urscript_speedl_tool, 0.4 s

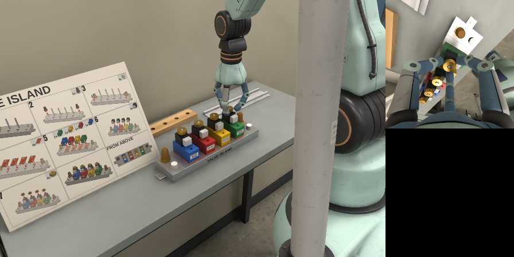R 97 471 852, -1 100 0, 65 0 -76, 31, tips 0 -23 146, 21 12 146, -20 12 146. Base. Camera 586, -2 54 84, 100 3 0

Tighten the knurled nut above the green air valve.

speedl(in_tool([0.000, 0.001, -0.006, -0.01, -0.01, -1.44]), a=5)
rq_move(195)
set_thumb([0.000, -0.003, 0.000])
set_index([0.003, 0.002, 0.001])
set_middle([-0.003, 0.001, 0.003])
set_base([0.000, 0.000, 0.000])
